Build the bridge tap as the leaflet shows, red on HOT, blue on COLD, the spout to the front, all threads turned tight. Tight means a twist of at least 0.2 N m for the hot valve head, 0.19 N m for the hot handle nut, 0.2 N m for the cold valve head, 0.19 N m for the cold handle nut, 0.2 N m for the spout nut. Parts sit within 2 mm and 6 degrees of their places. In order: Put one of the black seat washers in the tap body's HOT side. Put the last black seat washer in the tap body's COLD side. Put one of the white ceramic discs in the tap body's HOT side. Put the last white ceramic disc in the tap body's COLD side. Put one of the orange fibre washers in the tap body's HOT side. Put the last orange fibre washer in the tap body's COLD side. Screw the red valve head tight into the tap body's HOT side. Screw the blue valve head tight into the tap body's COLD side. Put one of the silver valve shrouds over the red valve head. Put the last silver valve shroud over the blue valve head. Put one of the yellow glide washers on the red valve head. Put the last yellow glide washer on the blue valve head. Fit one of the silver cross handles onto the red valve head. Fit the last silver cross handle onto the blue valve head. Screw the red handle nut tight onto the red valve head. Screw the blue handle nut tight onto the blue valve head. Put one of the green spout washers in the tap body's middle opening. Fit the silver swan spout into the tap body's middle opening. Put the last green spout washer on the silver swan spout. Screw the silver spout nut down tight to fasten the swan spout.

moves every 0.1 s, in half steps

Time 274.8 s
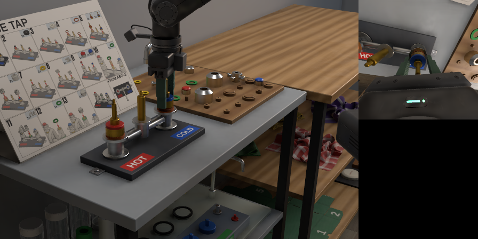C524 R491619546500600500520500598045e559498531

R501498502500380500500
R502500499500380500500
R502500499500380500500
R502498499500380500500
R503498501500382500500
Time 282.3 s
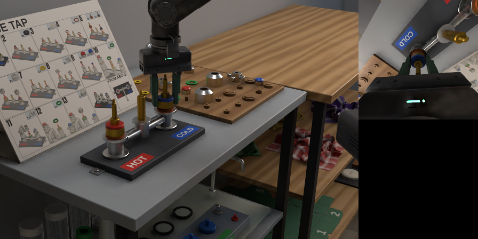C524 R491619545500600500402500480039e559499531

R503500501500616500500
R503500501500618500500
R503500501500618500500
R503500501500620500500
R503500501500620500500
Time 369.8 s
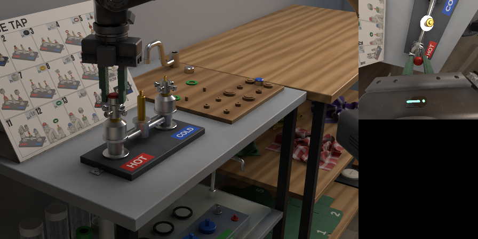C524 R465603508500600500598500480024e551509513

R503500501500612500500
R503500501500612500500
R503502501500604500510
R503502501500566500507
R503500501500524500500
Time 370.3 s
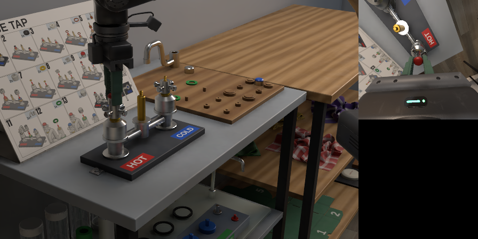C524 R465603508500600500543500409032e551509513

hold
hold
R501498502
hold
hold
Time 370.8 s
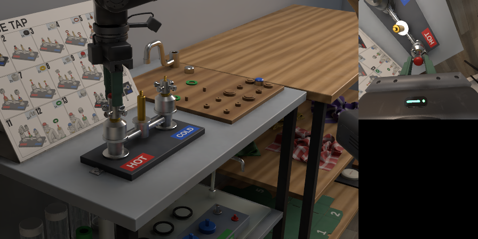C524 R465603508500600500542500409031e551509513

hold
hold
hold
R503498501500450500500
R503498501500400500500
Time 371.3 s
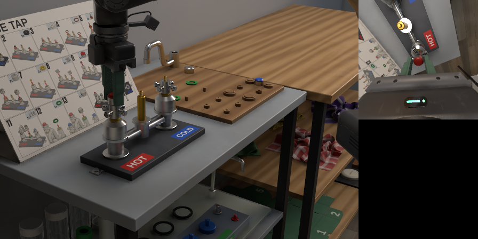C524 R465603508500600500564500423031e551509513

R503498501500382500500
R503498501498382501500
R503498501498380501500
R501498502500380500500
R500498500500382500500
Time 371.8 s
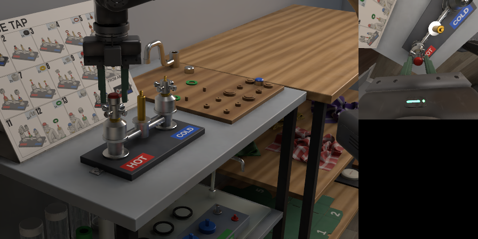C524 R465603508500600500599500513031e551509513

R502498499500382500500
R503498501500380500500
R503498501500380500500
R503498501500380500500
R503498501500380500500
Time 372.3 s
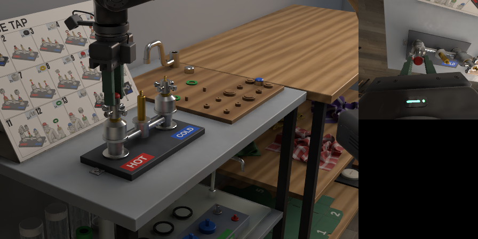C524 R465603508500600500531500595031e551509513

R503498501500382500500
R501498502500382500500
R501498502500380500500
R503498501500380500500
R503498501500380500500
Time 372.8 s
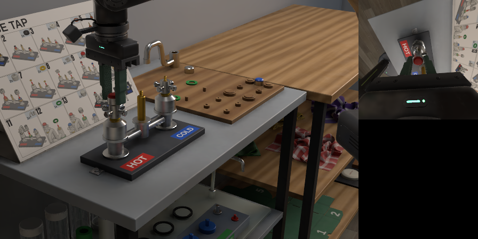C524 R465603508500600500420500560031e551509513

R503498501500380500500
R503500501500382500500
R503500501500382500500
R501498502500380500500
R501498502500388500469
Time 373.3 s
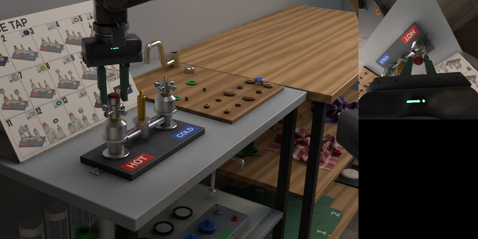C524 R465603508500600501411501455031e551509513

R503498501498430501500
hold
hold
R503498501500508500500
R503498501500550500500
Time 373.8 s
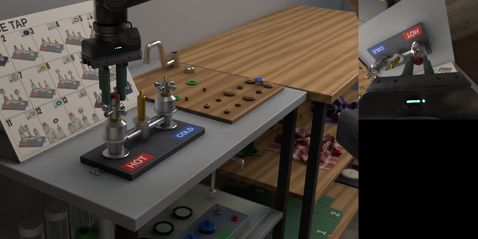C524 R465603508500600500418500443024e551509513

R503500501500596500500
R503500501500616500500
R503500501500618500500
R503500501500620500500
R503500501500620500500
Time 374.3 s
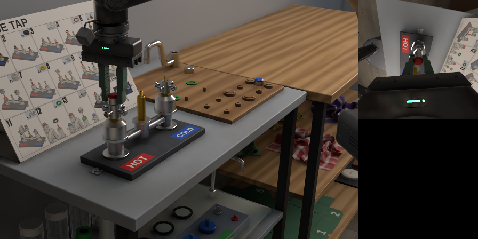C524 R465603508500600500407500536024e551509513

R503500501500618500500
R503500501500618500500
R503500501500620500500
R503500501500620500500
R503500501500620500500
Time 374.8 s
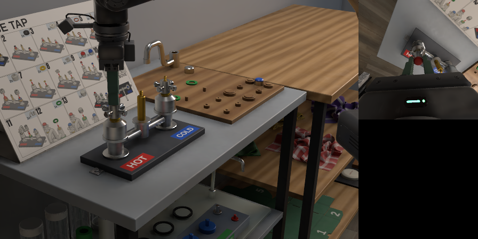C524 R465603508500600500492500600024e551509513

R503500501500620500500
R503500501500620500500
R503500501500620500500
R503500501500618500500
R503500501500618500500
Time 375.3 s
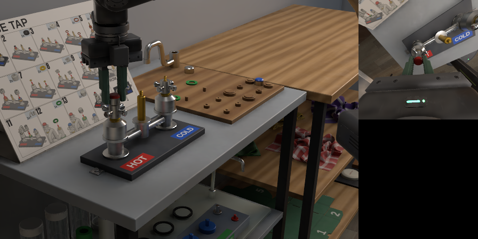C524 R465603508500600500586500550024e551509513

R503500501500620500500
R503500501498620501500
R503500501498620501500
R503500501500620500500
R503500501500620500500
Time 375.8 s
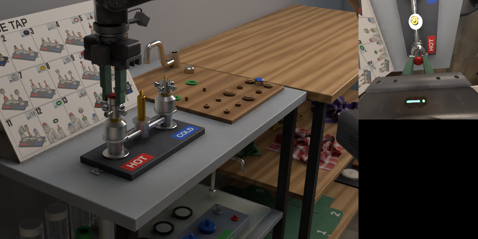C524 R465603508500600500576500435024e551509513

R503500501500610500510
R503500501500568500507
R503500501500524500500
R503500501500504500500
hold
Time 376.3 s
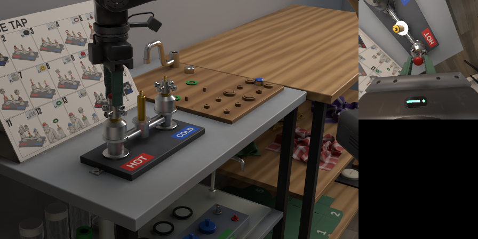C524 R465603508500600500542500409031e551509513

hold
hold
hold
R501498502500450500500
R501498502500400500500
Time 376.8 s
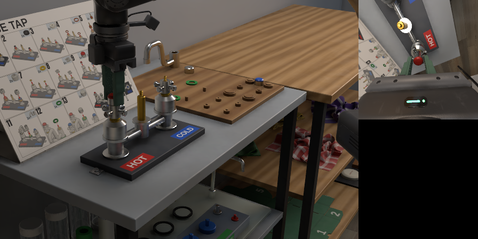C524 R465603508500600500564500423031e551509513

R503498501500382500500
R503498501500382500500
R503498501500382500500
R503498501500380500500
R503498501500380500500
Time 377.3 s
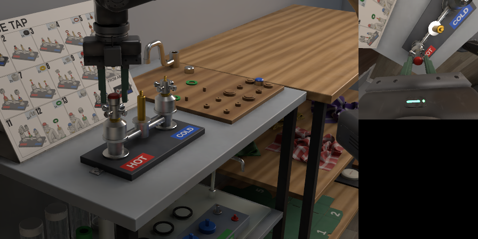C524 R465603508500600500599500513031e551509513

R501498502500382500500
R501498502500382500500
R503498501500380500500
R503498501500380500500
R503500501499380498500
